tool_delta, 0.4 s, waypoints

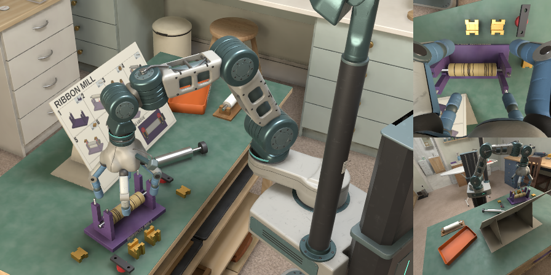R -179 938 1056, 0 100 0, -99 0 -10, 113, tips 0 -66 158, 66 0 158, 0 66 158, -66 0 158. Base. Camera 1090, 1 59 81, 100 -2 0

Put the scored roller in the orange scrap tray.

R455511515500500500501t500500500i500500500m500500500r499500500
